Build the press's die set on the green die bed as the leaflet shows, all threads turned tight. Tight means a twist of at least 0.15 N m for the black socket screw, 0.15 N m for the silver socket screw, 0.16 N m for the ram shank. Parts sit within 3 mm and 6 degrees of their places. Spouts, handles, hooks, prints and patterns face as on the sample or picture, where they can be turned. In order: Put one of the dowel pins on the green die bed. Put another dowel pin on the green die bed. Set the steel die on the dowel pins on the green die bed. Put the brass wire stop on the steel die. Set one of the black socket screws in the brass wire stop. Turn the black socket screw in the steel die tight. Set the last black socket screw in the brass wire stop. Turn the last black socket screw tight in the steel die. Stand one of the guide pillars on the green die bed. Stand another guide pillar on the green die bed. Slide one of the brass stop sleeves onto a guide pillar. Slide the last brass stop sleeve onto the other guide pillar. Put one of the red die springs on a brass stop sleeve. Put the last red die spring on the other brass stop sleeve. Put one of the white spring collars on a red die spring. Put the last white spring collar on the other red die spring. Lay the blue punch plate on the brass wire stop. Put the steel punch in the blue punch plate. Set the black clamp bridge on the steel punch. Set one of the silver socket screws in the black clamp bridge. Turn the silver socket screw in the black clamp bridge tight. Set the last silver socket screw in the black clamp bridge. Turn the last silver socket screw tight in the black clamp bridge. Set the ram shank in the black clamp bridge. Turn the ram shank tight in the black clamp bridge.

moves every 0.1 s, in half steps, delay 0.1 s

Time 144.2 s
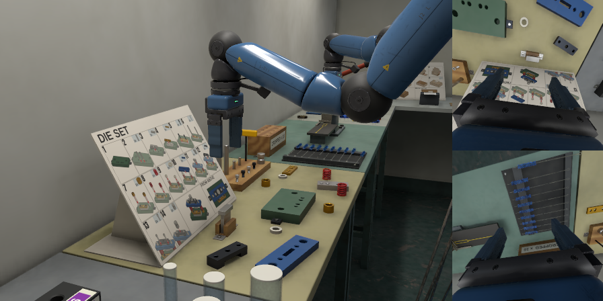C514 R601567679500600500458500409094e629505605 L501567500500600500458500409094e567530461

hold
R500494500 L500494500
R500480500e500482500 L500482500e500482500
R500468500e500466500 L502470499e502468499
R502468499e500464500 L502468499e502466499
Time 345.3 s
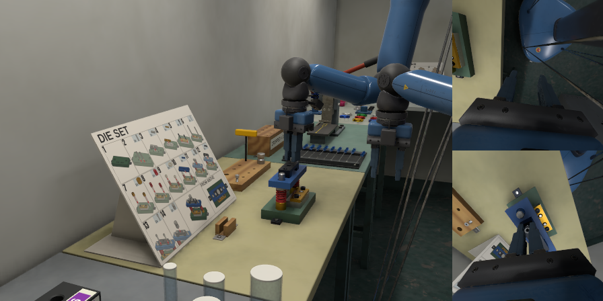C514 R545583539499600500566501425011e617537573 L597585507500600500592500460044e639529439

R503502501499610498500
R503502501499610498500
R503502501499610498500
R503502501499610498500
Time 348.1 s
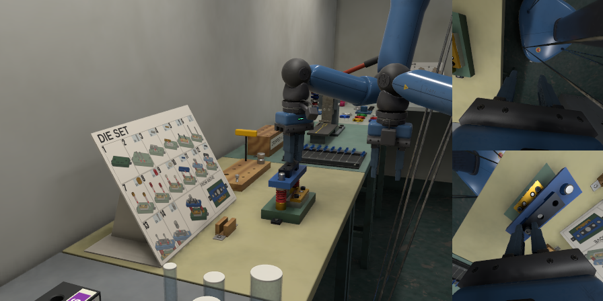C514 R546583540500600500421500439018e617537573 L597585507500600500592500460044e639529439

R500500500500384500500
R500500500500386500500
R500500500500386500500
R501500502500384500500
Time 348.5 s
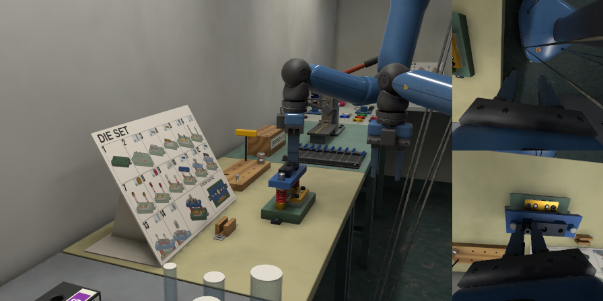C514 R545583540500600500497500400018e617537573 L597585507500600500592500460044e639529439

R501500502500384500500
R500500500501386502500
R500500500501386502500
R500500500500384500500
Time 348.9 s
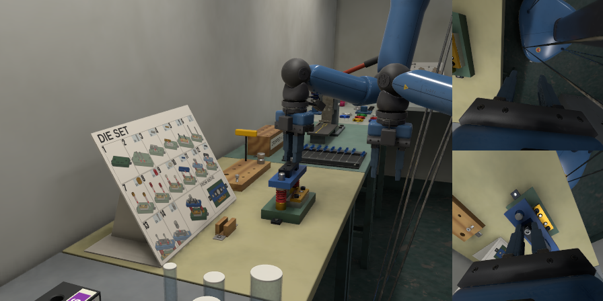C514 R546583540500600500576500435018e617537573 L597585507500600500592500460044e640529439

R500500500502384499500
R500500500500386500500
R500500500500386500500
R500500500500386500500
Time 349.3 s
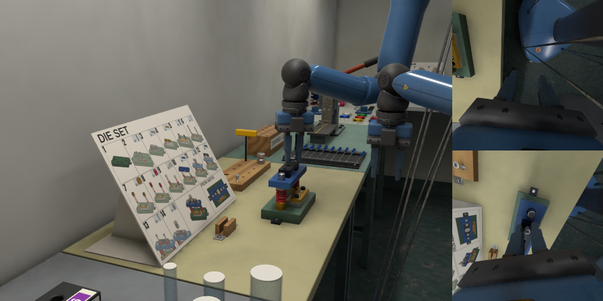C514 R546583540500600500598500518018e617537573 L597585507500600500592500460044e640529439

R500498500500384500500
R500498500500384500500
R500500500500394500482
R500500500500446500500
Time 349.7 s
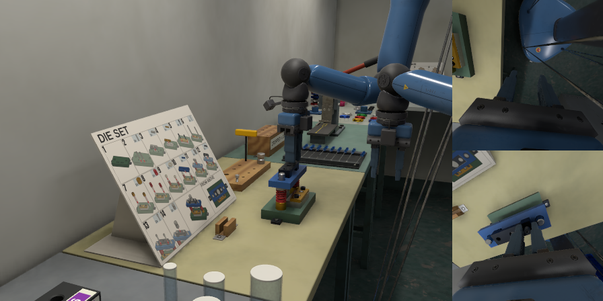C514 R545583540500600500549500587018e617537573 L597585507500600500592500460044e639529439

R500500500500510500500
R500500500500564500500
R500500500500598500500
R500500500501612502500
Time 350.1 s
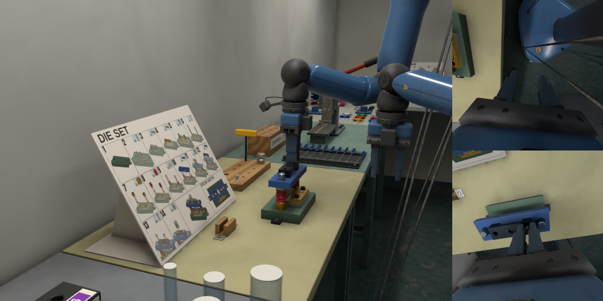C514 R545583540500600500547500588011e617537573 L597585507500600500592500460044e640529439

R501500502501616502500
R501500502500616500500
R501500502500616500500
R501500502500616500500
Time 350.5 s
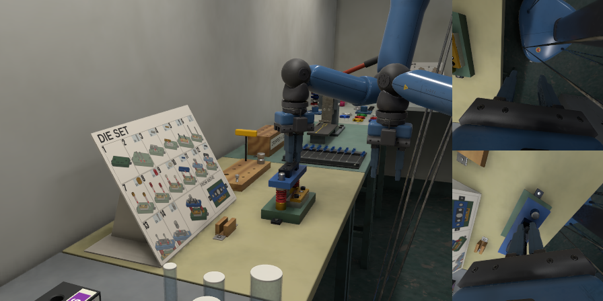C514 R545583539500600500598500520011e617537573 L597585507500600500592500460044e640529439

R501500502500614500500
R501498502500614500500
R503498501500616500500
R503498501500616500500
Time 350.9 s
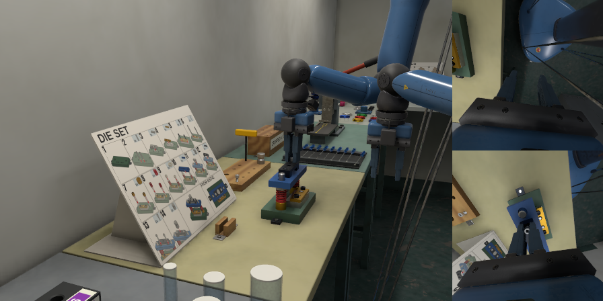C514 R545583540500600500578500437011e617537573 L597585507500600500592500460044e640530439

R503498501500614500500
R503498501500616500500
R503498501500616500500
R503498501500616500500
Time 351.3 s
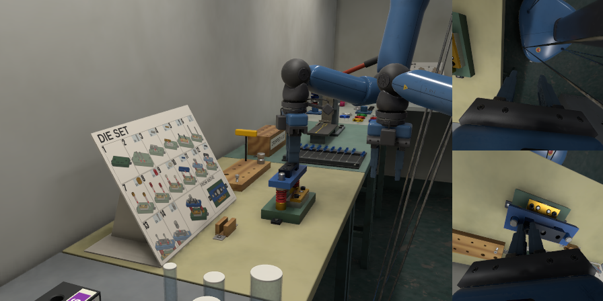C514 R545584540500600500500500400011e617537573 L597585507500600500592500460044e639529439

R503498501500616500500
R502498499499614498500
R502498499499614498500
R502498499500616500500
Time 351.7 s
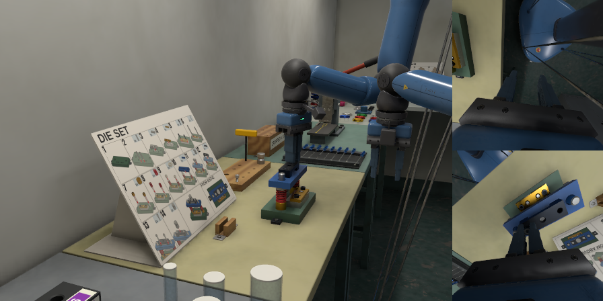C514 R545584540500600500422500437011e617537573 L597585507500600500592500460044e639529439

R502498499500616500500
R500498500500614500500
R500498500500614500500
R500498500500616500500
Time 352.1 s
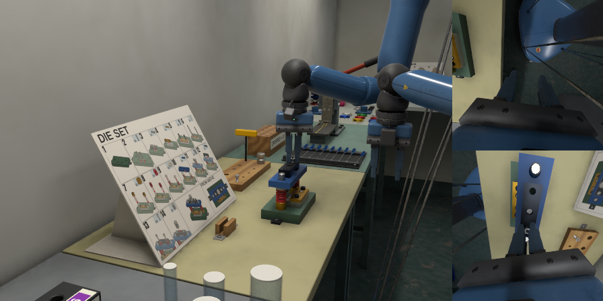C514 R545584540500600500402500520011e617537573 L597585507500600500592500460044e640529439

R500498500500608500500
R500498500500566500500
R500498500500522500500
hold
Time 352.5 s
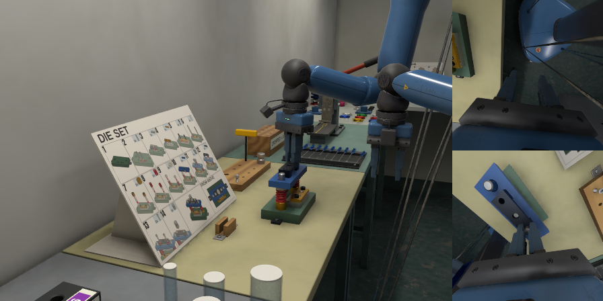C514 R546584540500600500440500580011e617537573 L597585507500600500592500460044e640529439

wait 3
R500496500
hold
hold
R500496500500486500510
R500496500500468500507
R500496500500434500500
